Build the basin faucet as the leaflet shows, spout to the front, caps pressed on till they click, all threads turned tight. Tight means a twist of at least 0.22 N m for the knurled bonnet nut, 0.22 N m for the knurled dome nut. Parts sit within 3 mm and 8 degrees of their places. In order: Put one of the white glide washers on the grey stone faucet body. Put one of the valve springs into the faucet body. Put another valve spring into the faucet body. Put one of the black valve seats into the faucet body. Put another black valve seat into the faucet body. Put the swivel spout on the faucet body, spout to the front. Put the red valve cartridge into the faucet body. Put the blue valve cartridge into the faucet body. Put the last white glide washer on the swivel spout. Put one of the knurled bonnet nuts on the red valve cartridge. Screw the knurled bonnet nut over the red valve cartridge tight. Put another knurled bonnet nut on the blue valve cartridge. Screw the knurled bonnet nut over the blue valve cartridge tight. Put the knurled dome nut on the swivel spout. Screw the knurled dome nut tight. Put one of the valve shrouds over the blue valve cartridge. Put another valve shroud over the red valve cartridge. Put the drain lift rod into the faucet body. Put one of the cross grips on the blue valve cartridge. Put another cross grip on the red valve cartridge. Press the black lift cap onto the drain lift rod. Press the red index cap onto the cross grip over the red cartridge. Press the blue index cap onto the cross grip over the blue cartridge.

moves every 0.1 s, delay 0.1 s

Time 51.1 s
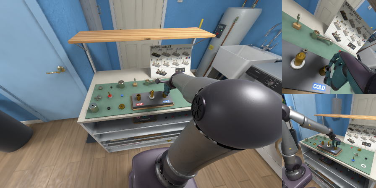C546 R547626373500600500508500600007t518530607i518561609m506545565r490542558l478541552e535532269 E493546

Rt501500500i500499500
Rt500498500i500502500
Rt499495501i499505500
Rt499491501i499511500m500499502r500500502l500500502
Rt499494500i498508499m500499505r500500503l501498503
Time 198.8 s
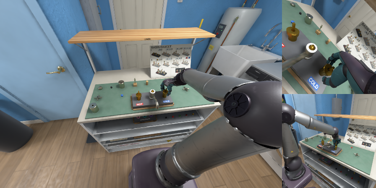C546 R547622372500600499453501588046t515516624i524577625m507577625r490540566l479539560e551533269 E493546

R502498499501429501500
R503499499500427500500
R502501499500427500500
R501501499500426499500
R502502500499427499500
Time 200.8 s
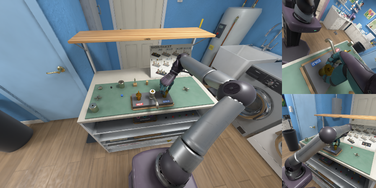C546 R547622372500600500418500442034t515523624i524571626m506572626r490540565l478539559e584561306 E493546

R500499498500563500500i498484495m500483494r500500497l501501497
R499498499500571500500t503529491i498485496m500484495r500500497l501501497
R499499499501573500500t503531489i497484496m500483494r500500497
R499499499501574500500t504532489m499482494r500500497l500500498
R499499499501574500500t504531489m499483494r500500497l500500498
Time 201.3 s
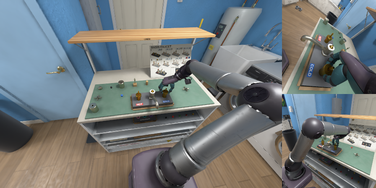C546 R547622372500600500404500527032t514523624i524570625m506571625r490540561l479540554e580548286 E493546

R499499500500573500500t503529491i498486496m499485495l500500498
R500499500501568500500t503527492i499487497m500487496r500501498l500501498
R500499500501562500500t503525493i499488497
R500499499501554499500t502523493i498490497m500488496r500501498
R500499499500546500500t502521495i498491498m500489497r499501499l500501499
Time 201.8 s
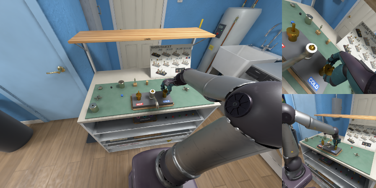C546 R547622372500600499468500595032t515523624i524570625m506571625r490541557l479541552e551533269 E493546

R500499499500540500500t502520495r499501499
R500499499500537500500t503524493i499488497m500487496r499501499
R500499499500536500500r500502499
R500499499500536500500i498488497
R500499500500537500500t503525493i498487497
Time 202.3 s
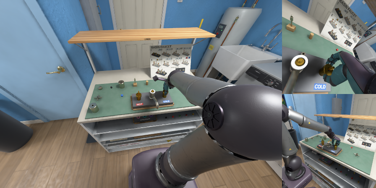C546 R546622372499600500524501597032t515523624i525570625m506572626r490543556l478542551e538532265 E493546

R501499500500538499500
R501499500500542499500m500486495
R501499500500551499500
R501499500500560500500
R501499500500567499500
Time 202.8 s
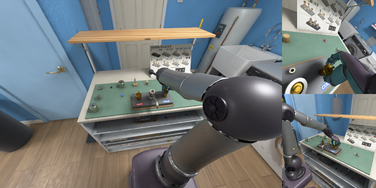C546 R546622373499600500575501566032t515523624i525570625m506571626r490543556l478542551e541532271 E493546

R501499500499571499500
R501499500499573499500
R501499499498568500500
R501499499498548500500t503525493i498489497m500487496
R500499499498526500500
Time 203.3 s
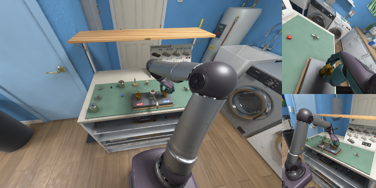C546 R547622373500600501597501476032t514523624i524569625m506571625r490543556l478542551e546539295 E493546

hold
Rt504521495i498491498m500489497
Rt503517496i498493498m500491497
Rt503516496
Rt501508499i500496499m500496499
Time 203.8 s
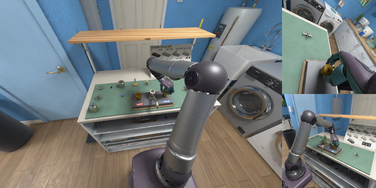C546 R547622373500600500593500462033t514523624i524570625m506572626r490543556l478542551e545541301 E493546

Rt499500500i501500500m500499500
R501499499500499500500t499498500i500502500m500502500
Rt500496500i500504500m500504500
R500499499500498500500t500494500i499506500m500506500r500498502l500499502
R500499499500498500500r500499504l500499503
R500500499501484500500t501498500m500502500r500498507l501497504
R501500499501462500500m500499499l501499505
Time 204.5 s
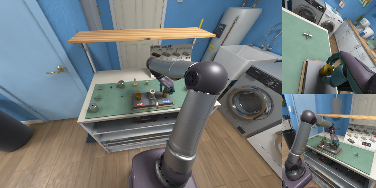C546 R547622373500600500593500464046t514516625i524577625m506578626r490542558l478541552e545541301 E493546

R501499498501443500500r500500503
R500498497500432500500r500500502l500500503
R499499498500429500500r500500502
R499499498500430499500l500500502
R500500498501436499500r500500502
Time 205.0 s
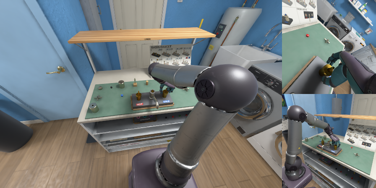C546 R547622373499600500594501534046t515516625i524578625m506577625r490541564l479539558e544534283 E493546

R500499498501445500500r500499501
R501499498501454500500r500499501
R501498499501460500500
R501498500502463500500
R502498500502464500500
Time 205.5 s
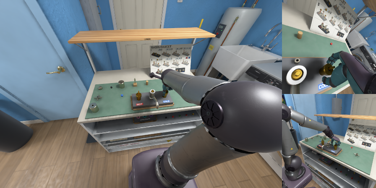C546 R546623372500600499543501590046t515516625i524578625m506577625r490540566l478539559e538532267 E493546

R502499500501465500500
R502499500501465500500e512501503
R501499500501463500500
R501499500501458501500
R501499499501452501500
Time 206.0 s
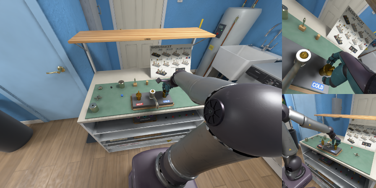C546 R547622372500600499494501600046t515516625i524578625m506577625r490540566l478539559e540532267 E493546

R501499500501445501500
R501499499501438501500
R501499499501432500500e576528537
R502499499500428500500
R502500499500427500500
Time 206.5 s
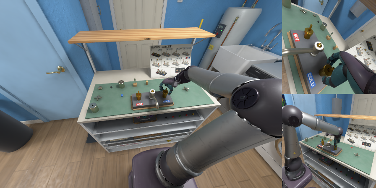C546 R546622372500600500425500566046t515516625i524578625m506577625r490540566l478539559e562537276 E493546

R503501499500426500500
R502501500499426500500
R502501500499426499500
R501501500499439499500
R500501499499462499500
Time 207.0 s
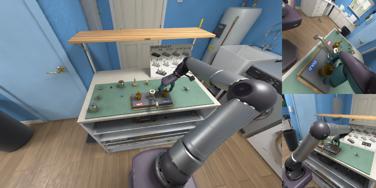C546 R547622372499600501405499469046t515516625i524578625m506577625r490540566l478539559e581554298 E493546

R500500499
hold
hold
R500500499500499499500
hold
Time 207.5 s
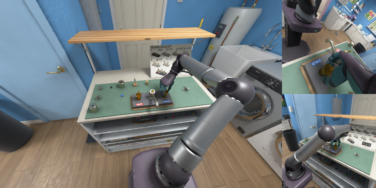C546 R547622372499600500420500439046t515516625i524578625m506577625r490540566l478539559e581559306 E493546

hold
R500499499500501500500t500506500i500494500m500495500
Ri500490500m500490500
Ri500495500m500495500
R500500499500501500500t500505500i500500499m500501500
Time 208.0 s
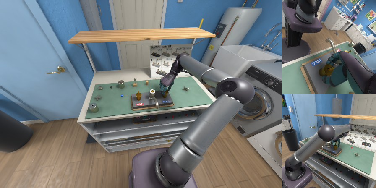C546 R547622372500600500421500439038t515520625i524573625m506573625r490540566l478539559e581559306 E493546

R500500499500502500500t501509498i499496499m500496498
R500500499500506500500t502526493i499486497m499486496r500500497l501500498
R499499499500524500500t504540484i498478494m499478492
R499499499500546500500t505543481i497477493m499477491r500500497l501500497
R499499499500563500500t504538484i497480494m499480492r500500497
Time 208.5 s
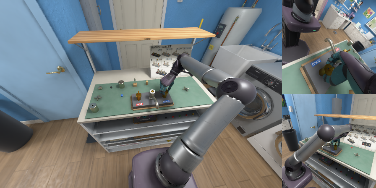C546 R547622372500600500416500446032t515523624i524570625m506572625r490540564l479539558e581558304 E493546

R499499499500571500500t502531489i497484496m500483494r500500497l500500498
R499499499501573500500t501525493i498487497m500486496r500500497l500500498
R499499500501573500500t501522493i498488497m500488496r500500497l500500498
R500499500501573500500t501520495i499490498m500490497l500501498
R500500500501572500500t501517495i499492498m500491497r500501497l500501498
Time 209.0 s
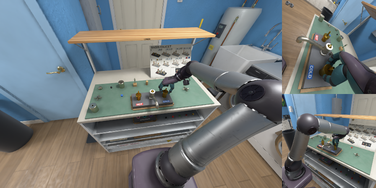C546 R546622372500600499407500538033t515523624i524570625m506571625r490540560l479540554e572542282 E493546

R501500500501567500500t501518495l500501498
R501500500501560500500t501521495i498490498m500490497l500501498
R501500500500553500500t502528492i498487497m499486496r499501499
R501499499500546500500t503533488i498484495m499483494l500501499
R501499499500540500500t503532489r500502499
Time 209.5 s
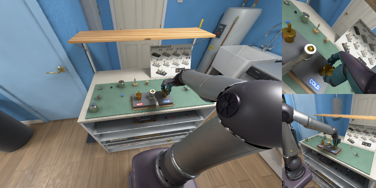C546 R547623372500600499474501597033t515523624i524570625m506572625r490541557l478541551e545532269 E493546

R501499499501536500500
R501499500500534500500t503531490i497484496
R501499499500535499500t503530490i497485496m500484494
R501499499500536499500t503528491i497486496m500485495
R501499500500537499500t502526492i498486496m500486495
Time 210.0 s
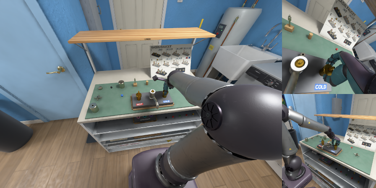C546 R546623372499600500527501596032t515523624i524570625m506572625r490543556l478542551e538532266 E493546

R502499500500539500500t502524493i498487497m500486496
R502499500500547500500
R502499500500557500500t502523493i498488497m500487496
R502499500500565499500t501518496i498490498m500490497
R502500500500570499500t501517496i498491498
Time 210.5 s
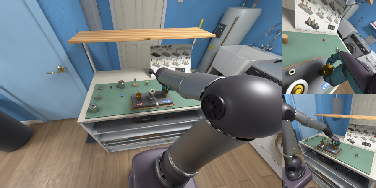C546 R546623373499600500577501564033t515523624i524570625m507572625r490543556l478542551e542532274 E493546

R501500499499572499500t502520495i498490498m499489497
R501500499499572500500t502523494i498489497m499489496
R501499498499555500500t503525493i498488497m499488496
R500499498499532500500t503526493m500487496
R500499498t503525493m500488496
